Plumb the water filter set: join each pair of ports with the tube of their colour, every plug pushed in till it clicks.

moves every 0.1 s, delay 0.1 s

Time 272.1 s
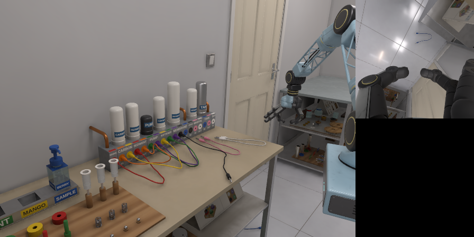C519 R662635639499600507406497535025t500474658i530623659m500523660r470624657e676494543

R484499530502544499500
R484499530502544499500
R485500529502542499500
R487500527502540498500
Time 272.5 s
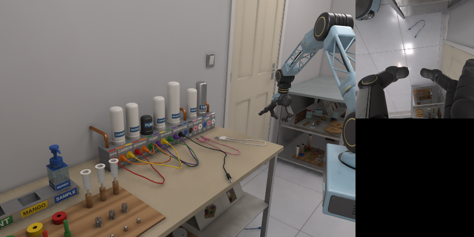C519 R655635652505600508447496585025t500474658i530623659m500523660r470624657e660499550

R488499522502533498500
R490499517502525499500
R496499510501515499500
hold
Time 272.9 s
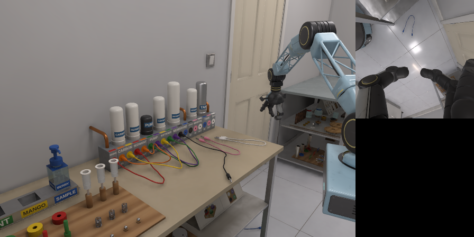C519 R651634660510599506489495599025t500474658i530623659m500523660r470624657e647507556

hold
hold
hold
hold
R499500500
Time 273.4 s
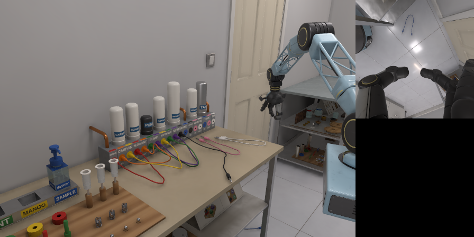C519 R651635661510599506490495599025t500474658i530623659m500523660r470624657e646508556

R498500500
R498500500 B500500499
hold
B500500498
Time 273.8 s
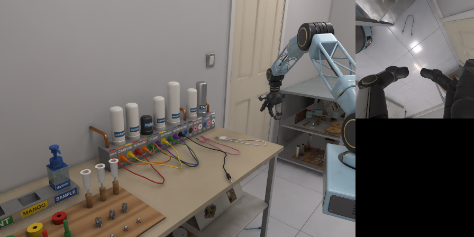C519 R651635661510599506490495599025t500474658i530623659m500523660r470624657e645508556

R499500499 B500500497
R498500499 B500500496
R496500500 B500500496
R495500500500499500500 B500500496
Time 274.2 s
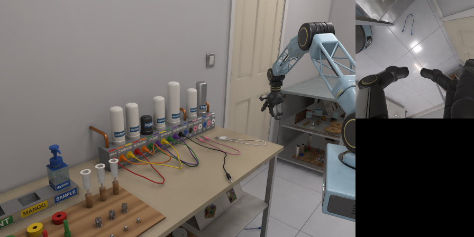C519 R652635661510599506491495599025t500474658i530623659m500523660r470624657e646508557

R495500499 B500500495
R494499499500499500500 B500500494
R493499499 B500500494
R492500499500499500500 B500500494
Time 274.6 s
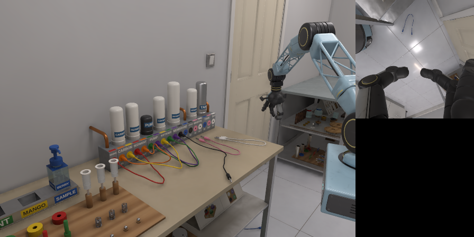C519 R653635661510599506491495599025t500474658i530623659m500523660r470624657e646508557

R491500499 B500500493
R491500500500498500500 B500500493
R491500500 B500500492
R489500499500498500500 B500500492
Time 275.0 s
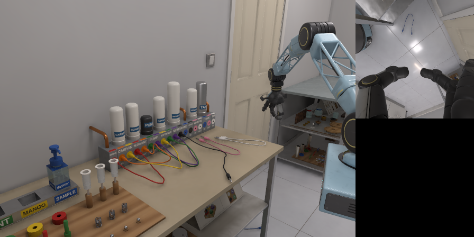C519 R653635661510599506491495599025t500474658i530623659m500523660r470624657e647508557

R488500498 B500500491
R487499499500499500500 B500500490
R488499499500499500500 B500500490
R487500499500498500500 B500500490
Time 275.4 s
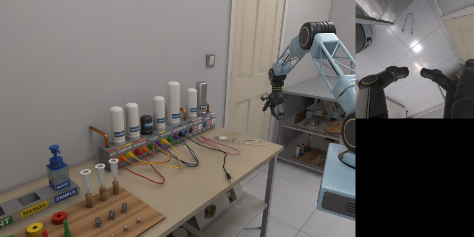C519 R654635661511599506492495600025t500474658i530623659m500523660r470624657e647508557

R485500499500497500500 B500500489
R484500499 B500500488
R484500499500498501500 B500500488
R483500498500498501500 B500500488
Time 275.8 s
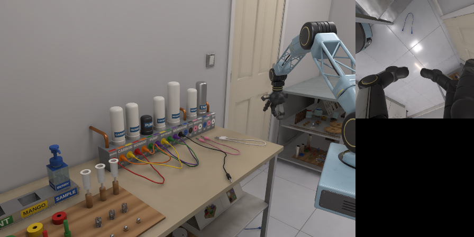C519 R655635661511599506493495600025t500474658i530623659m500523660r470624657e648507557

R483500499500498500500 B500500487
R482500499500498500500 B500500486
R481500499500497500500 B500500486
R480499499500497500500 B500500486
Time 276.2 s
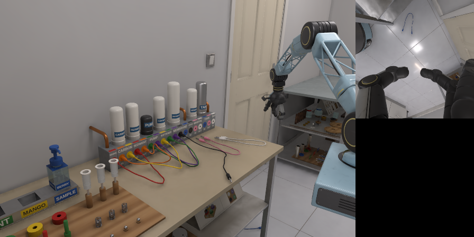C519 R656635661510599506493495600025t500474658i530623659m500523660r470624657e649507558

R479499499500497500500 B500500485
R479500498500497500500 B500500484
R479500498500497500500e494498498 B500500484
R477499498500497500500 B500500484
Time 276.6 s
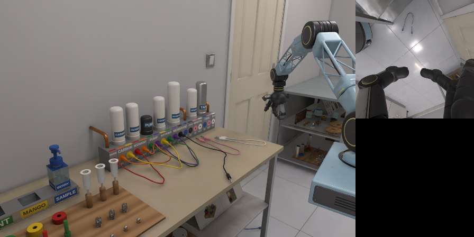C519 R657635661510599506493495600025t500474658i530623659m500523660r470624657e650507558

R477499499500497500500 B500500484
R476500499500497500500 B499500483
R476500498500497500500 B499500482
R476500498500497500500 B500500482
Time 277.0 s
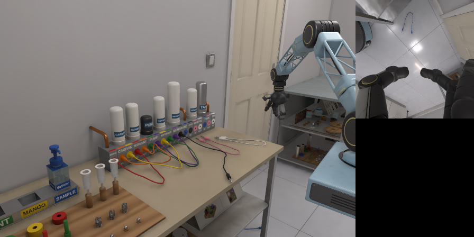C519 R657635661511599506493495600025t500474658i530623659m500523660r470624657e652506558

R474500498500497500500 B500500482
R472500498500496500500 B500500482
R474499498500496500500 B500500481
R474499499500497500500 B500500480
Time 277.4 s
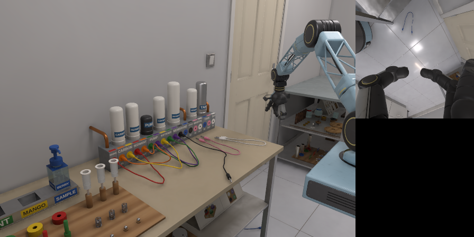C519 R658635661511599506494495600025t500474658i530623659m500523660r470624657e653506558

R473500499500497500500 B500500480
R471500498500496500500 B500500480
R470499498500496500500 B500500480
R470500499500496500500 B500500479
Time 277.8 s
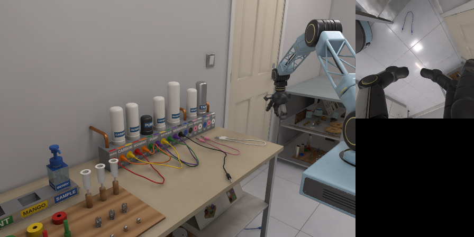C519 R659635661511599506494495600025t500474658i530623659m500523660r470624657e654505559

R470500499500496501500 B500500478
R470500498500496501500 B500500478
R468499498500496500500 B500500478
R467499498500496500500 B500500478
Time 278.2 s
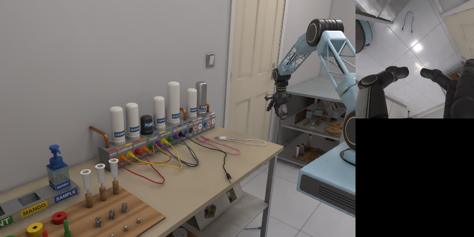C519 R660635661510599506495495600025t500474658i530623659m500523660r470624657e656505559

R467500498500495500500 B500500478
R468500498500495500500 B500500477
R467500498500496500500 B500500477
R467501498500496500500 B500500477
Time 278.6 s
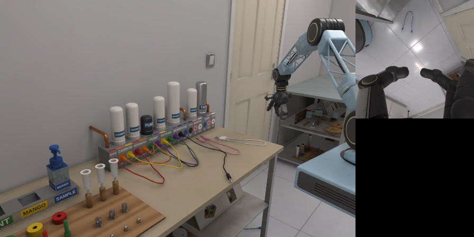C519 R661634661511599506495495600025t500474658i530623659m500523660r470624657e657504559

R466500498500495500500 B500500477
R466500499500495500500 B500500476
R466500499500496500500 B500500476
R466500498500496500500e489499499 B500500476
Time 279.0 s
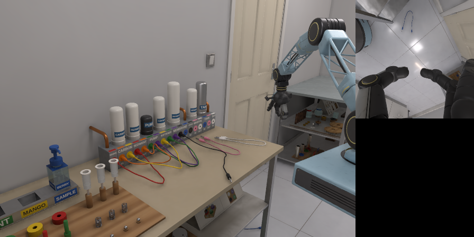C519 R661635661511599506495495600025t500474658i530623659m500523660r470624657e658504560

R464499498500495501500e489499499 B500500475
R464499498500495501500e486499499 B500500475
R465500499500495500500e484499499 B500500475
R463500499500495500500e484499499 B500500475
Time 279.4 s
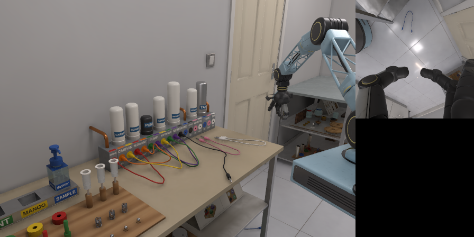C519 R662635661510599506495495600025t500474658i530623659m500523660r470624657e661504560

R463500498500495500500e484499499 B500500475
R462500498500495500500 B500500475
R462500498500495500500 B500500474
R463500499500496500500 B500500474
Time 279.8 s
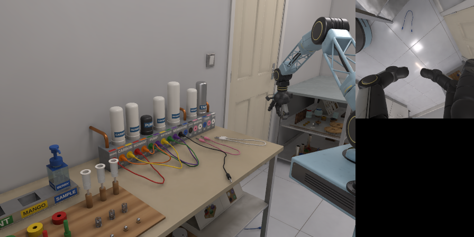C519 R662635661511599506495495600025t500474658i530623659m500523660r470624657e662503560

R464500499500495500500 B500500474
R462500498500495500500 B500500474
R461500498500495500500 B500500474
R462500498500495500500 B500500474
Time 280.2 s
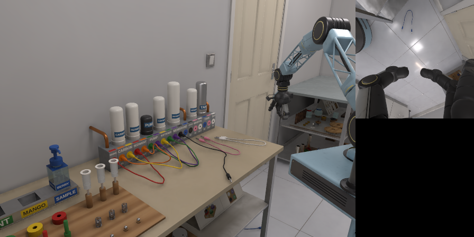C519 R663635661511599506496495600025t500474658i530623659m500523660r470624657e663503561

R462500498500495501500 B500500474
R462499498500495501500 B500500474
R461499499500495500500 B500500474
R460500499500495500500 B500500473
